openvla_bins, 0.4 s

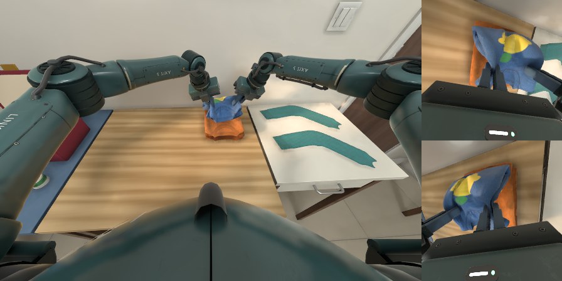R 113 -166 626, -38 39 84, 92 10 38, 8. L 1 -159 617, 27 37 89, 96 -18 -21, 7. Base. Head 0 49. Camera 1289, 0 -66 -75

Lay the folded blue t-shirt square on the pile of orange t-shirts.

130 130 136 126 131 131 10 129 129 137 127 131 132 17 128 128 128 128 128
